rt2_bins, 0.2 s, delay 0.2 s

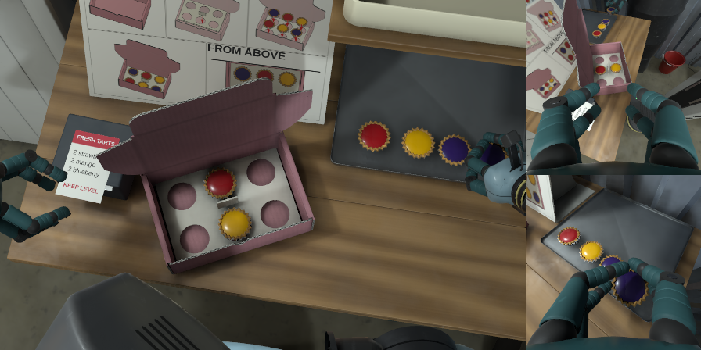R 443 -459 88, 68 26 -68, 37 -93 1, 0, tips 19 12 119, 19 27 131, -19 59 130, -19 -9 131. L 374 178 254, 6 -76 -64, -100 -8 0, 36, tips 19 26 131, 19 -26 131, -19 -26 131, -19 26 131. Base. Camera 33 -100 1255, 33 -1 -94, -8 -100 -2

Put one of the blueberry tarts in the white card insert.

0 123 164 133 128 128 143 255 128 128 128 128 128 128 128 128 128 128 128 128 128 128 128 128 128 128 173 128 128 128 128 128 128 128 128 128 128 128 128 128 128 128
